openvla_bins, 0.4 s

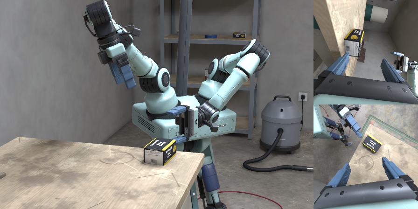R -99 -71 1434, 32 89 33, 39 19 -90, 94. L 51 79 1555, -63 20 -75, -1 -97 -25, 94. Camera 535, -1 -97 -25

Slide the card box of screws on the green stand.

128 128 128 128 128 128 254 146 94 143 128 128 128 254
